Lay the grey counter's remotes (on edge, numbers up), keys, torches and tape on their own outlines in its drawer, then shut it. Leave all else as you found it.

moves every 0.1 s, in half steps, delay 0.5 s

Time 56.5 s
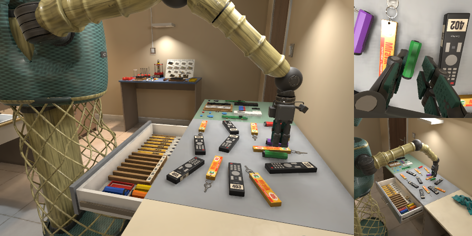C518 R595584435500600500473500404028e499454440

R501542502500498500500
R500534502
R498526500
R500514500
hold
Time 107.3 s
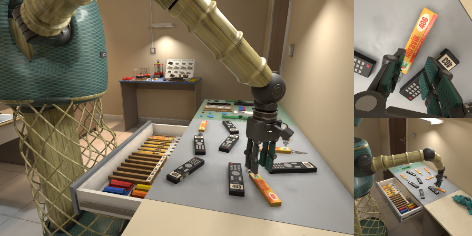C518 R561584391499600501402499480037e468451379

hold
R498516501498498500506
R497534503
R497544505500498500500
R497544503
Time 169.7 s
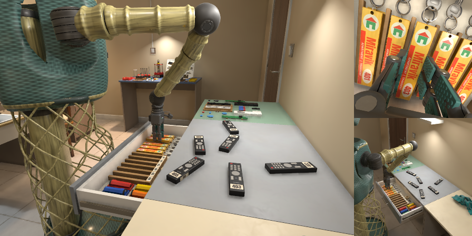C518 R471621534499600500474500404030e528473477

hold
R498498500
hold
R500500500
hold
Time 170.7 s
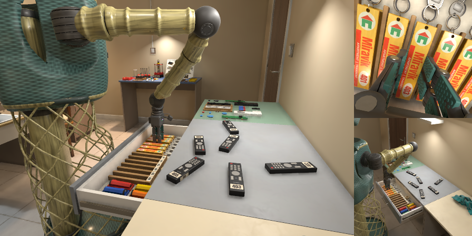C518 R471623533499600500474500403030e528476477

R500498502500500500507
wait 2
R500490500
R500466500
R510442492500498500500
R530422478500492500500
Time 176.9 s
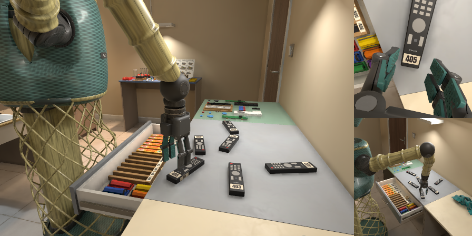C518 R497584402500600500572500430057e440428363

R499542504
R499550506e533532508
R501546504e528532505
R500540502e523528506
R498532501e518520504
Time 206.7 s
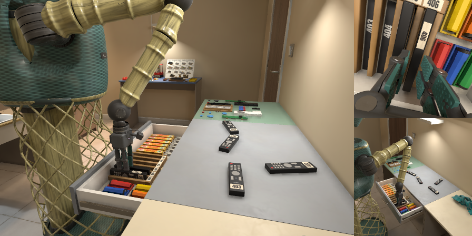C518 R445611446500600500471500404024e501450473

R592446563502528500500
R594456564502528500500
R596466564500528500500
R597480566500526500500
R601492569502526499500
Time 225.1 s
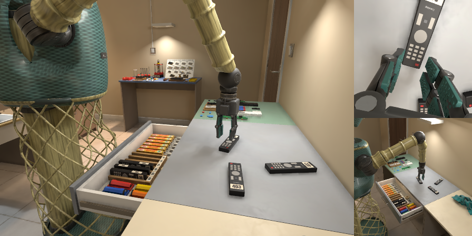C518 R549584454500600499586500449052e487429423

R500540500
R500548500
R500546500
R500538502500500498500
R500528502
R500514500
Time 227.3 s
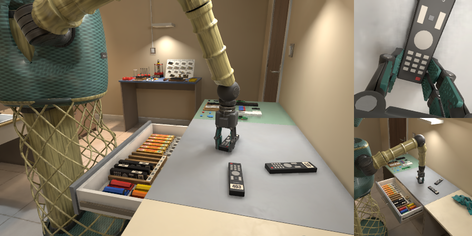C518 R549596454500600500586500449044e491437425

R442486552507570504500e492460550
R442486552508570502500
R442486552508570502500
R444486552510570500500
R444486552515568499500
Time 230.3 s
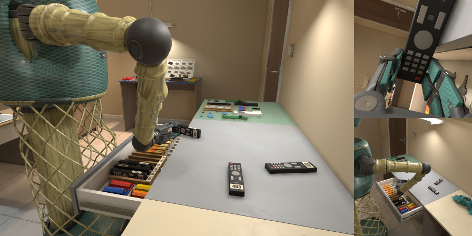C518 R495598505561506579496600496043e482496394

hold
hold
hold
R497500497495500503500
R487496487485500511500
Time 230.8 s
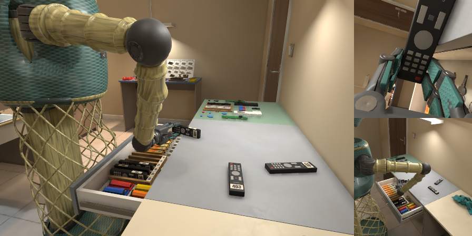C518 R495598504561505579497600496044e481496394

R481488483473500520500
R488482489460500529500
R497482497452500538500
R501482502449500539500e532348565
R505482505449500539500e535342601
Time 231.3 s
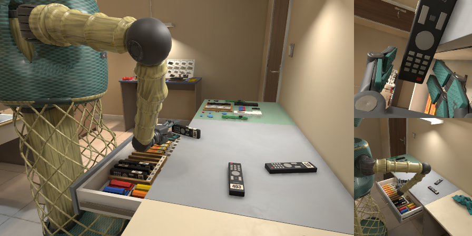C518 R495598504561509579495600493066e481492393

R510484502452500538500
R516486502455500534500
R520488501455500532500
R525490498457500533500
R530494497457500533500
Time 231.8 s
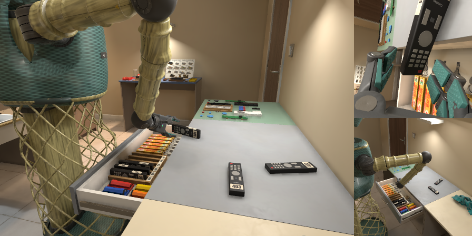C518 R493594501553550569470587461066e486465400

R532496495458500531500
R531500499460500531500
R529504501460500529500
R527504500465500525500
R520504501473500520500
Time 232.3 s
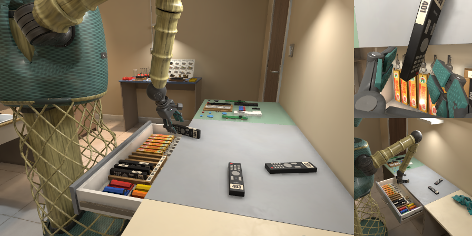C518 R497591501531586541448551432066e491428439

R512502501483500512500
hold
hold
hold
R500500502500500500460
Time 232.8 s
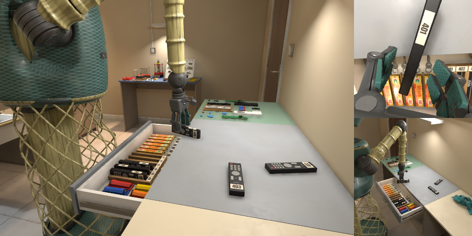C518 R504591500505600507439509421066e486415485

R500500502500500500460
R500500500500500500460
R500500500500500500460
R500500500500500500483
hold
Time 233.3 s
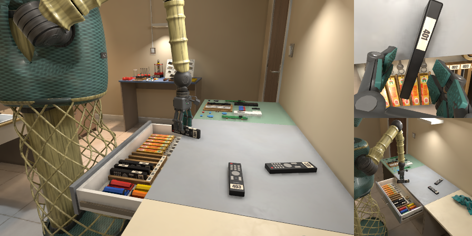C518 R506591500500600500439500421066e484415495

R498498500
R492482498500498500500
R483464494500494500500
R457470481500486500500
R425488468500478500500
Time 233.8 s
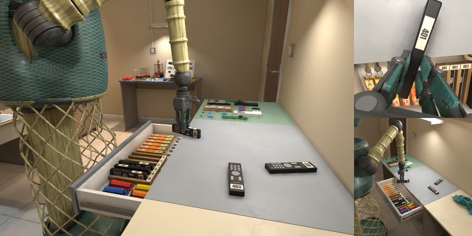C518 R506591500500600500439500421020e484415495

R411502460500474500500
R409504458500472500500
R407504459500470500500
R406508461500472502500
R414526473500478502500e513534530
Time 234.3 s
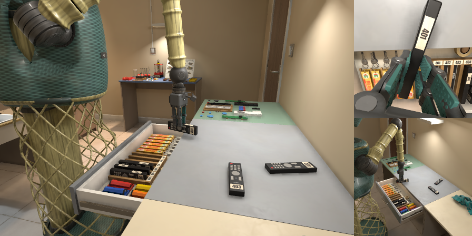C518 R499586497500600500445500416020e481410493

R425546488500486502500e521560548
R437564504498492501500e532580538
R448572510498498500500e539590516
R456568510e539586499
R463560510e534578488
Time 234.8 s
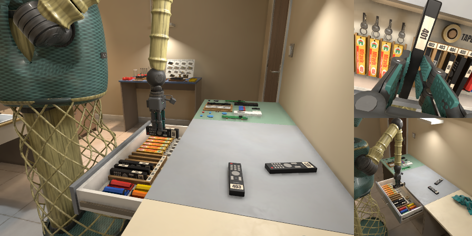C518 R474588486500600500469500405020e482410491

R471548508e527564482
R480538507e521552482
R489522504e513528487
hold
hold
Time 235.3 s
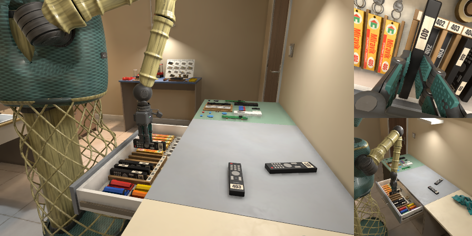C518 R459605487500600500473500404020e491430497

R500498502
hold
hold
R498500500
R494502501e504504491
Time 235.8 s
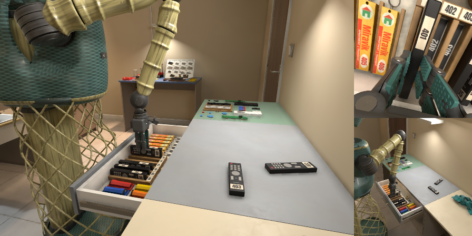C518 R455613488500600500473500404020e495442494

R492504500e506510485
R496508501e506514483
R498510501e506516483
R500510500e506516483
R500510500e506516483
R500510500e506514483
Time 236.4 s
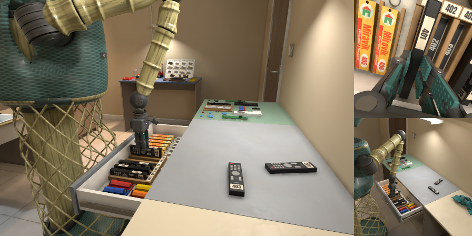C518 R455613488500600500473500404020e496442493

R500510500e506514483
R500510500e507514481
R500512500e507516481
R500512500e506516483
R500508500e505508487
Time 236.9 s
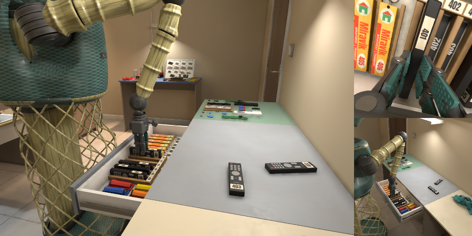C518 R454616488500600500473500404020e498447488

Re502504492
hold
hold
hold
R500502500500500500510
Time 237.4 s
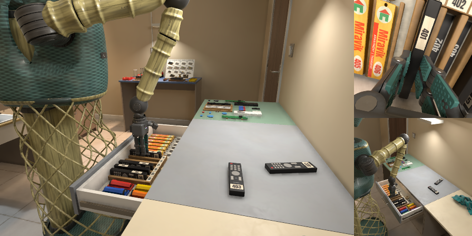C518 R454619488500600500473500404020e499450484

R500502500500500500504
R500490500
R500464500500498500500
R512440486500492500500
R534428461500480498500
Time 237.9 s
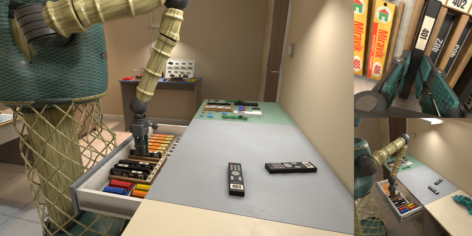C518 R454619488500600500473500404020e500450483

R552426436500468500500
R564430423500462500500
R569430420500460500500
R571428418498458500500
R574434415498456500500
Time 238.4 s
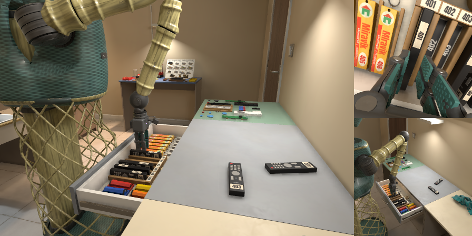C518 R456610486500600500478500402024e498442482

R577448411498458500500
R580466406498458500500
R583482403498458500500
R583494403500458500500
R583498403500458500500
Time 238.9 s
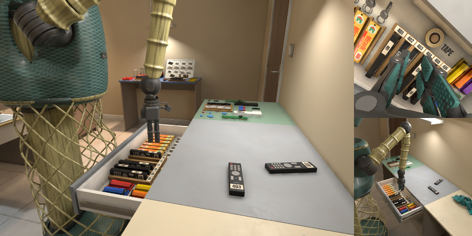C518 R476589463500600500519500402024e486412464

R583500401498458500500
R583500401498460500500
R585500403499460498500
R583500403499458498500
R583500401499458498500
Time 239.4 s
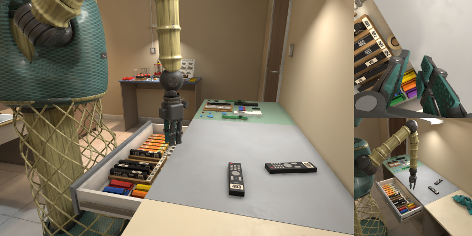C518 R496584439500600501553501415024e481407442

R585498401499458498500
R583500405500460500500
R579500410500462500500
R569500420499466498500
R551498442499474498500
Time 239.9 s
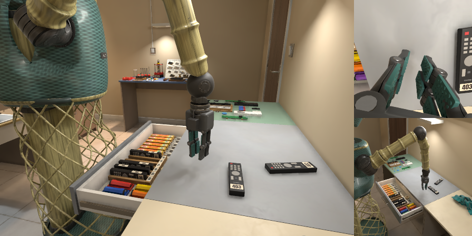C518 R519584412500600500581500442024e474414411

R531498466499484498500
R513498489
hold
hold
R501498502500500500500
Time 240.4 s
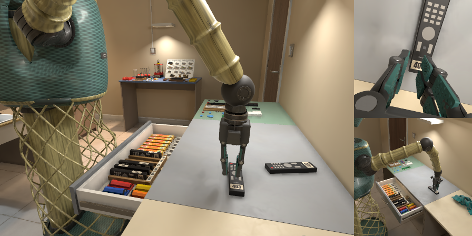C518 R540584388499600500596501474024e467430387

hold
hold
hold
hold
R501498504
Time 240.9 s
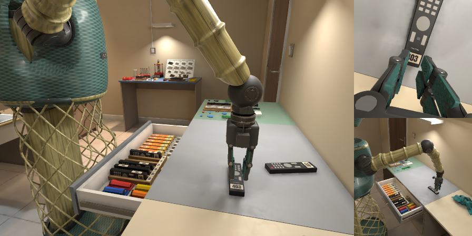C518 R542584385500600500598500478024e466433384

hold
R499498504
hold
hold
R500500500500500500533
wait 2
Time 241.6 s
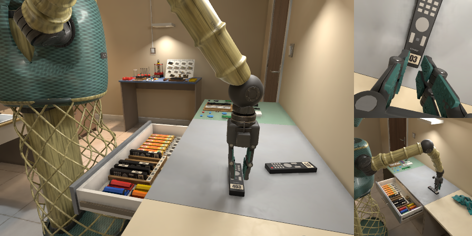C518 R543584385500600500598500478024e466433384

R500498502
R500500502
R500516502
R497536503
R497548503
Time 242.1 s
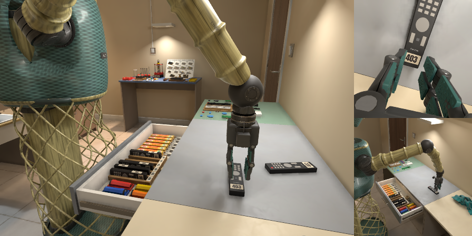C518 R543584385500600500598500478045e466434384

R498548501
R500540502
R498532501
R500518502
hold
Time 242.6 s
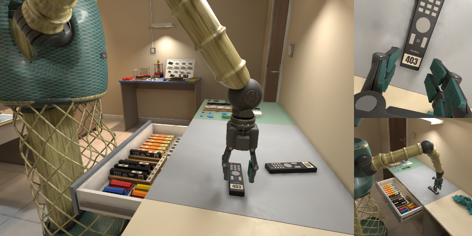C518 R542588386500600500598500478057e468436384

hold
hold
hold
hold
hold
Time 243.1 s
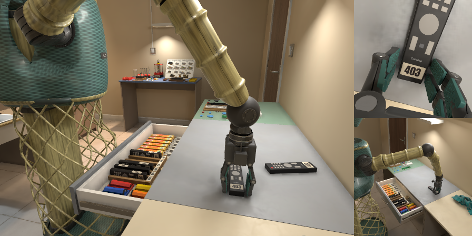C518 R542598386500600500598500478057e471443385

R498498500
hold
hold
hold
R500500500500500500478
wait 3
Re506494510
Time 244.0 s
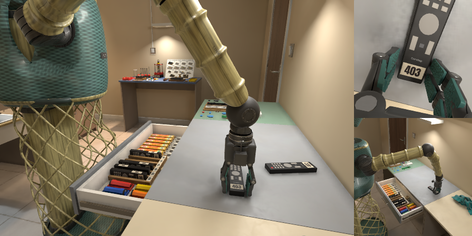C518 R542598386500600500598500478057e471443385

Re520488529
Re527482543
Re528484546
Re526486545
Re526488545
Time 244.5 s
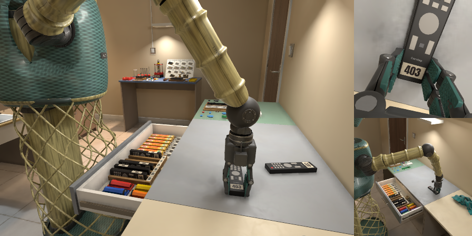C518 R542598385500600500598500478043e471443385

Re526490545
Re524492545
Re522494544
Re523498542
Re521496542
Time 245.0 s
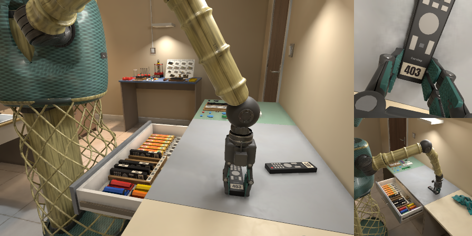C518 R542598385500600500598500478043e477440395

Re521498542
R500482502
R499458504e495466519
R486440509498508491500
R466436523494518480500
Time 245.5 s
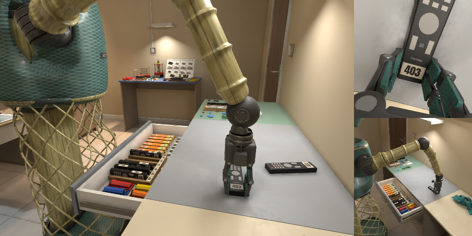C518 R542598385500600500598500478043e483438407

R444446538489530467500
R429462547485538459500
R420474549479542458500
R420478549475544459500
R418482550471544460500
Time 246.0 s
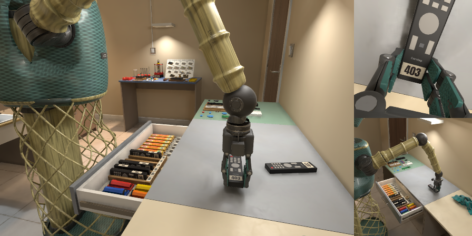C518 R540589387505600499596495474043e484430414

R415488554466546461500
R411494555462546462500e561550632
R409498554457548465500e563576632
R407500554454548470500e559594623
R404502555451548474500e554606628
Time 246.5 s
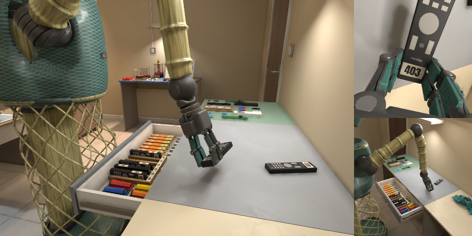C518 R518580400539587469567450445043e480411430

R406502556450548478500e544612609
R406506558448548484500e536622562
R416520550449542488500e532632538
R443552534457530492500e530650505
R470574522468518494500e522648495
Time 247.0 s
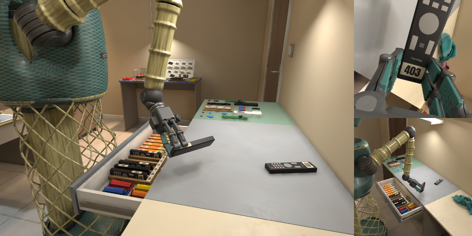C518 R495578412539556427526417450043e493425457

R489580510478508497500e512628501
R497568503488500497500
R498548501
R500526500500500500500
R500512500
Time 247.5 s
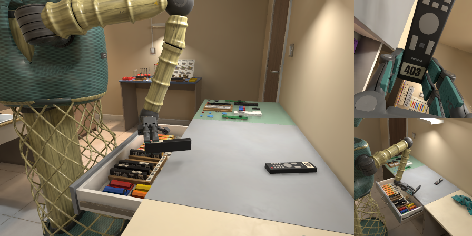C518 R474584424513514402502401486043e502458473

hold
R502500500500500498500
hold
hold
R500500502500500500522
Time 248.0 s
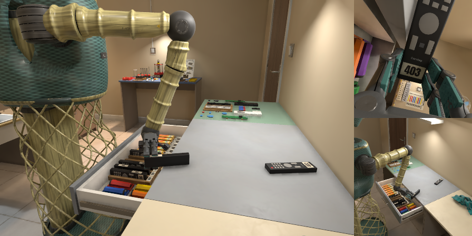C518 R473597425511505401501400495043e503480474

hold
hold
hold
hold
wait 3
R499498504504500501500
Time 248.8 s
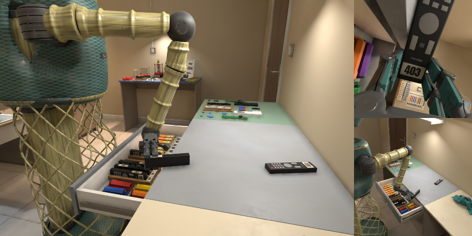C518 R474598425511505401501400495043e503480474

R494494517518500502500
R492490523534500504500
R496484518552500506500
R499480506564500507500
R502478499570500507500
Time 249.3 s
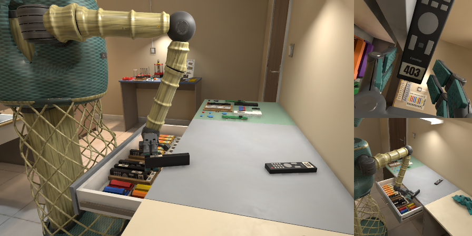C518 R474598425511506401501400494066e503480474

R508480494572500507500e454350376
R515482489572500509500e441348410
R523484489572500509500e434358431
R531486489570500509500e433380435
R536490486568500508500e431410411
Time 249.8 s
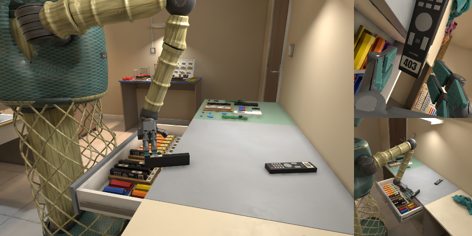C518 R473594429510547412505412454066e502458460

R533498483564500507500
R529504482558500508500
R522506485544500506500
R516504492530500503500
R509502498514500501500
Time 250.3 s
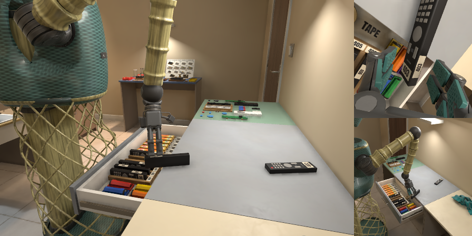C518 R480590426504593465511464407066e484417431

hold
hold
hold
R500500502500500500460
R500498500500500500460
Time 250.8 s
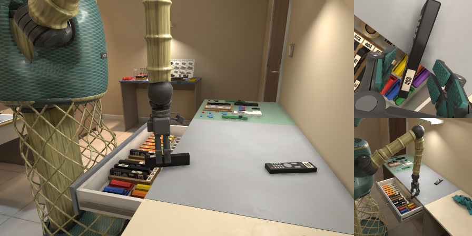C518 R485591424500600499512499401066e478413419

R500498500500500500460
R500500500500500500461
hold
hold
R499494504500502500500
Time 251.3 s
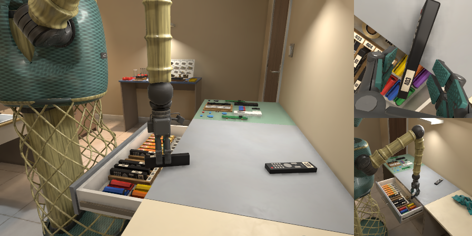C518 R485591423500600500512500401060e478414419

R495476511500504500500
R487464530500508500500
R472474563500516500500
R460494589500522500500e479512435
R458502599500524500500e482534413
